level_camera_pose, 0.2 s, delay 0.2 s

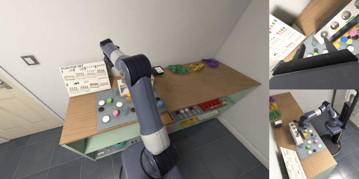R -157 421 657, 3 92 39, 99 4 -15, 67. Base. Head -17 46. Camera 743, 0 72 70, 100 0 0
R461605414503592539599504485067 B500500500 E500500

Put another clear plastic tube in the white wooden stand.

R453619412511594531591503459067
